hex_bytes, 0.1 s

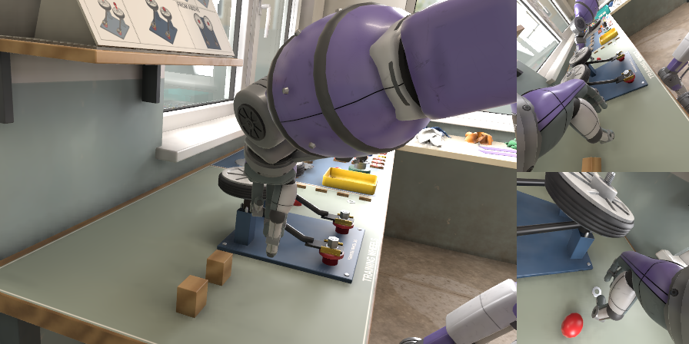R 60 335 964, 0 100 1, -90 0 -44, 19, tips 17 23 106, 17 71 107, 6 43 74, -10 40 66. L 46 247 541, 0 100 0, -7 0 -100, 45, tips 15 -17 125, 24 -77 125, 7 -77 125, -10 -40 66. Base. Camera 349, 3 27 96, 99 -10 0

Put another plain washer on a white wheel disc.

8047FD831800800800CC8800800800800800800800800800800800800800800800800800800881800800800800800800800800800800800800800800800
